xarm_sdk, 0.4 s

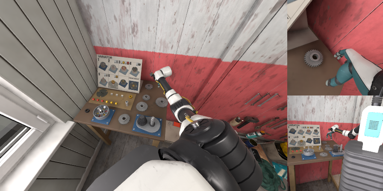R 539 -576 884, 1 -1 -100, 87 -48 2, 86, tips 15 -3 124, 24 98 125, 6 98 125, -10 41 66, -21 39 60. Base. Head -36 48. Camera 62 -53 1490, 53 -40 -75, -59 -80 1
arm.set_servo_cartesian([538.8, -575.7, 884.4, 179.1, 0.2, 61.0])
arm.set_gripper_position(764)
arm.move_thumb(15.2, -3.5, 124.3)
arm.move_index(23.9, 97.7, 125.4)
arm.move_middle(6.0, 98.0, 125.3)
arm.move_ring(-10.3, 40.6, 66.3)
arm.move_little(-21.1, 39.3, 59.8)
base.move(0.0, 0.0, 0.0)
head.move(-36.5, 47.9)

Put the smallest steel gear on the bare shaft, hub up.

arm.set_servo_cartesian([565.1, -544.2, 892.1, 179.2, 0.2, 67.3])
arm.move_thumb(15.1, -3.6, 125.1)
arm.move_index(23.9, 97.8, 125.4)
arm.move_middle(6.0, 97.8, 125.3)
arm.move_ring(-10.3, 40.7, 66.1)
arm.move_little(-20.8, 39.3, 59.9)
